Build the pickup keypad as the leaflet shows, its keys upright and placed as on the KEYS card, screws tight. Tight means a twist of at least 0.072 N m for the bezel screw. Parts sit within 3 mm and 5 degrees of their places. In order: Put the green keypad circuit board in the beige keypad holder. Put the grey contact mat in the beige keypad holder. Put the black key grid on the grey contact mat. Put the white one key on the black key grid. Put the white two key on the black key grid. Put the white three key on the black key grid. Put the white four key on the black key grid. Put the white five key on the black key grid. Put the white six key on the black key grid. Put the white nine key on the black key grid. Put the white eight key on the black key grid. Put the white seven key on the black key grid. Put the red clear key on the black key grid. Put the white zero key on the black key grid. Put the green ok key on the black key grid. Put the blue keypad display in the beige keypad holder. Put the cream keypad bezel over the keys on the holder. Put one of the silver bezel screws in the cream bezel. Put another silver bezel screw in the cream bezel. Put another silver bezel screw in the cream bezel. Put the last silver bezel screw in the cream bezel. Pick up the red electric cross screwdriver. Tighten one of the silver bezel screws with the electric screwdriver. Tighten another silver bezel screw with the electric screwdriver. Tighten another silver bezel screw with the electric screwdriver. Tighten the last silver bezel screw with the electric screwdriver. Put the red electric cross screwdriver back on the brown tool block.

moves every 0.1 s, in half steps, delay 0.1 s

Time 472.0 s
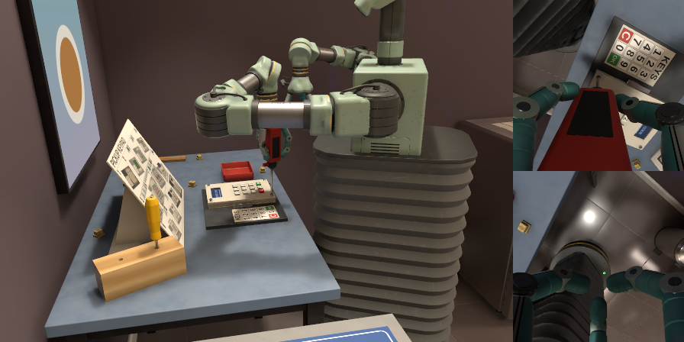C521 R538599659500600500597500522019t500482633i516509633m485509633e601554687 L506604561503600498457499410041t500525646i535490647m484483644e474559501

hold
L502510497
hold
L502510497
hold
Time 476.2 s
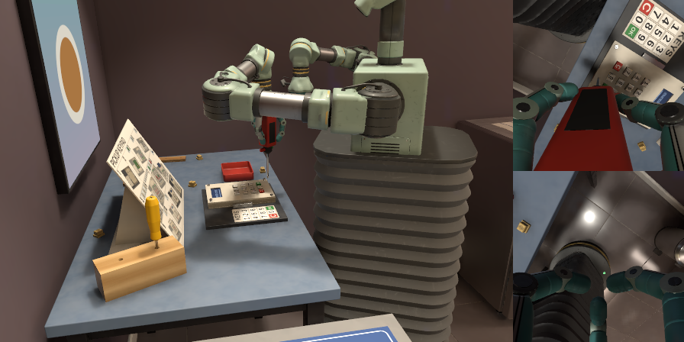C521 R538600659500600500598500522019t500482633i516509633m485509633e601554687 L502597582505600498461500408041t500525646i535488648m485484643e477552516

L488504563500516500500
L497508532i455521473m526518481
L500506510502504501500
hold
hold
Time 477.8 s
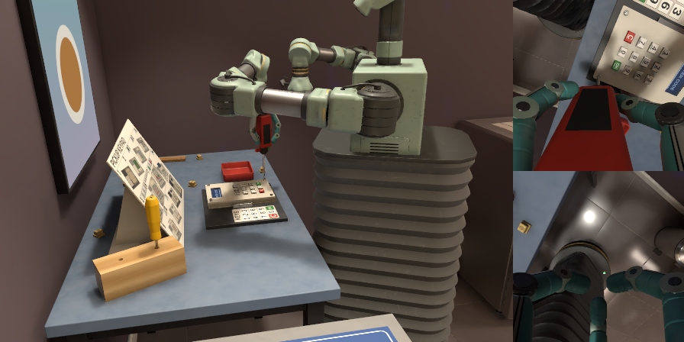C521 R538600659500600500597500522019t500482633i516509633m485509633e601554687 L500602594505600497453500412041t500525646i537489648m486483643e481553528

hold
L501510498
Li454522473m525517483
hold
hold
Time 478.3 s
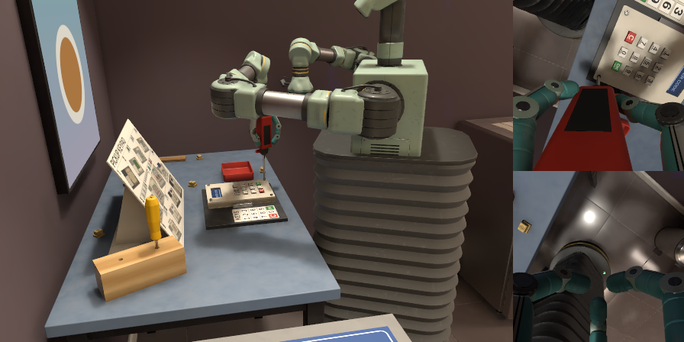C521 R538599659500600500597500522019t500482633i516509633m485509633e600554687 L500603594505600497453500412041t500525646i537490648m487483643e481554528

hold
hold
L502510497
hold
hold
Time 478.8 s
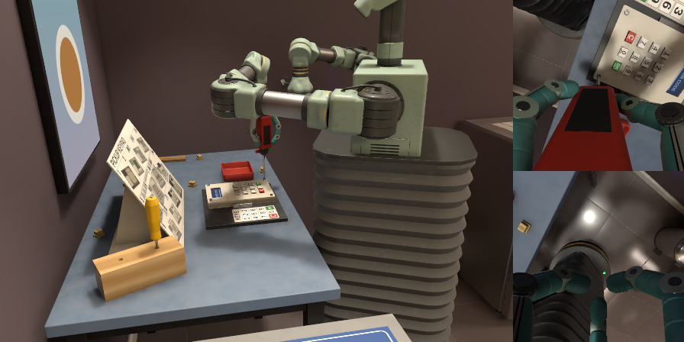C521 R538600659500600500597500522019t500482633i516509633m485509633e600554687 L500603594505600497453500412041t500525646i537490648m487483643e481554528

hold
hold
hold
hold
hold
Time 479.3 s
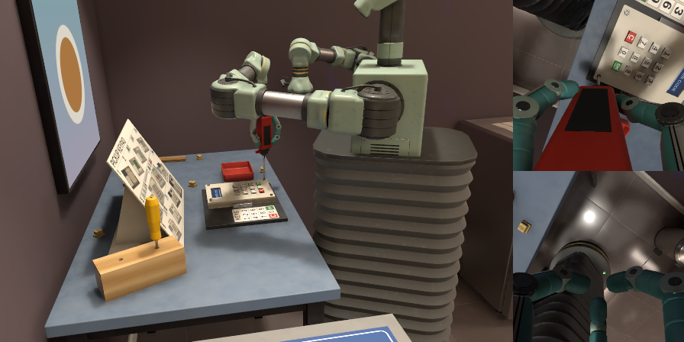C521 R538600659500600500597500522019t500482633i516509633m485509633e600554687 L500603594505600497453500412041t500525646i537490648m487483643e481555528

hold
hold
L502510497
hold
hold
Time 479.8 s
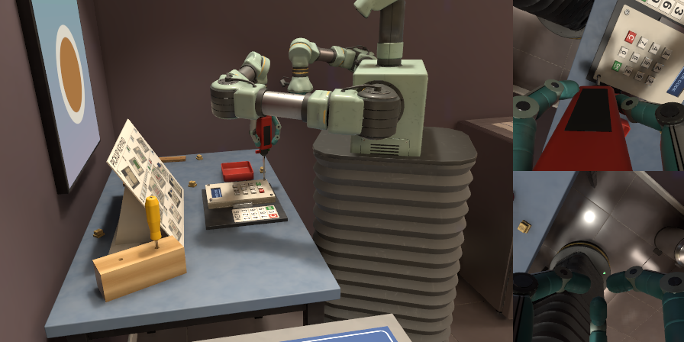C521 R538599659500600500597500522019t500482633i516509633m485509633e600554687 L500604594504600497453500412041t500525646i537490648m487483643e481555528

hold
hold
hold
hold
hold
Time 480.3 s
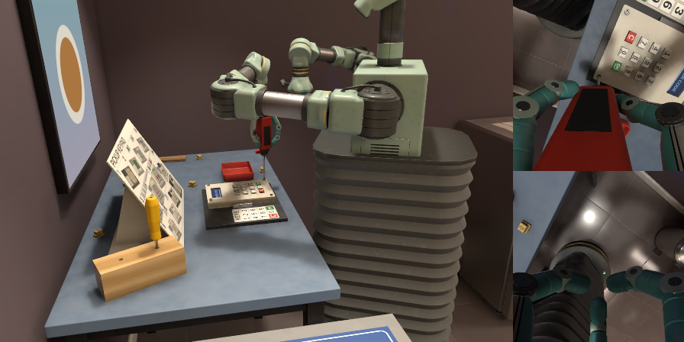C521 R538599659500600500597500522019t500482633i516509633m485509633e600554687 L500604594504600497453500412041t500525646i537490648m487483643e481555528

hold
hold
Lt499471485i455523473m525516483
L502508497
hold
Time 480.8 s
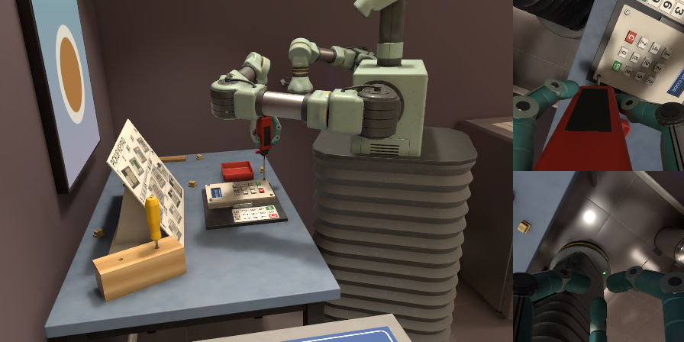C521 R538599659500600500597500522019t500482633i516509633m485509633e600554687 L500604594504600497453500412041t500525646i537490648m487482643e481555528

L502510497
hold
hold
hold
hold
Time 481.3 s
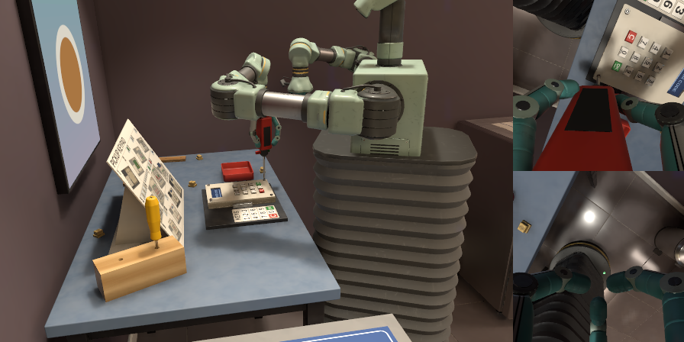C521 R538599659500600500597500522019t500482633i516509633m485509633e600554687 L500604594504600497453500412041t500525646i538490648m487482643e481555528

hold
hold
hold
hold
hold
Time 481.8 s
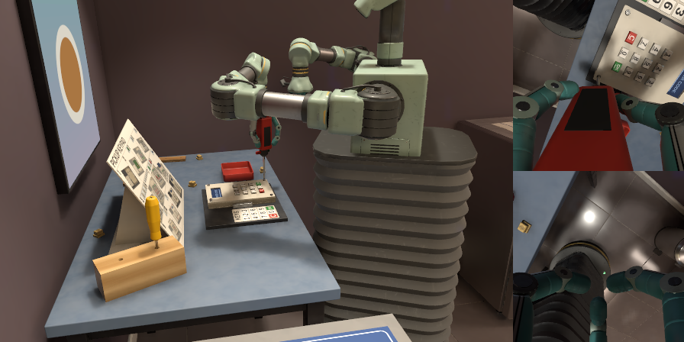C521 R538599659500600500597500522019t500482633i516509633m485509633e600554687 L500604594505600497454499411041t500525646i537489648m486484643e481555528

hold
Lt499470484i459527473m529511482
Lt499470484i461529474m531509482
hold
Lt499470484i462530473m532509481
hold
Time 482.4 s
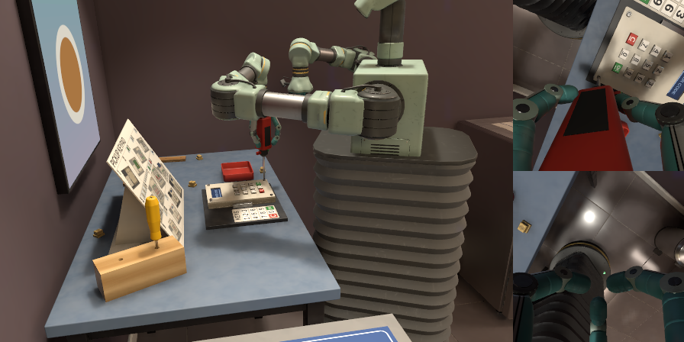C521 R538599659500600500597500522019t500482633i516509633m485509633e600554687 L500604594505600497455499411040t500526646i533486647m483486643e481555528

L501506498502502501500t499470484i462531473m532508481
L499500497502496501500
L499498497503490499500t499470484i462531473m532507481
L499496497501486498500t499470484i462531473
L502490497501488498500t499470484
L502482497500492500500t499470484i461530473
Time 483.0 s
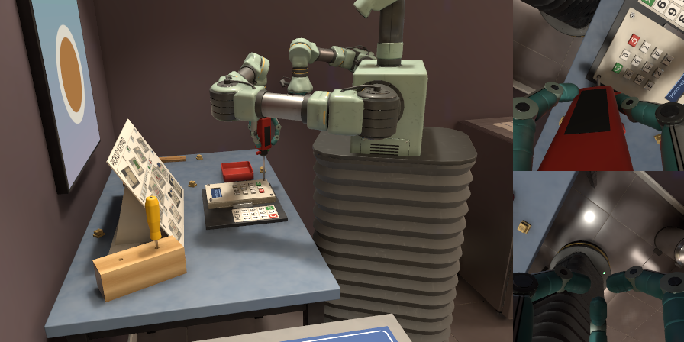C521 R538600659500600500597500522019t500482633i516509633m485509633e600554687 L500604594505600498462500408041t500526646i535488647m485484643e480556527

L501472496t499471484m530509482
L498460492t499471484
L484454477503506499500i452517473m523522482
L460452453501508498500
L434456430500512500500
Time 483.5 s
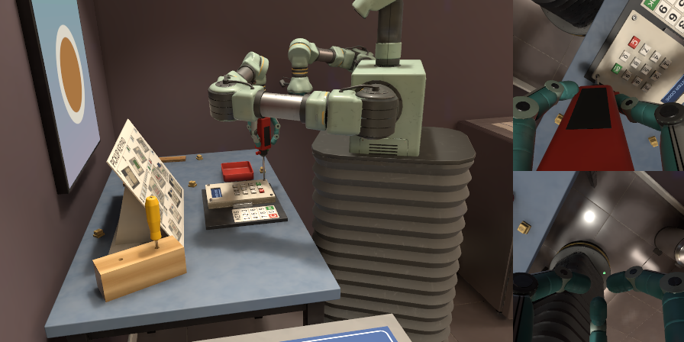C521 R537600659500600500598500522019t500482633i516509633m485509633e601554687 L499603593505600498466500406041t500525646i537489648m486483644e480555526

L415486412498512499500
L404494407498512499500i454521473m526520480
L399492404498512499500
L402492403498512499500i455522473m527519480
L403490404498512499500
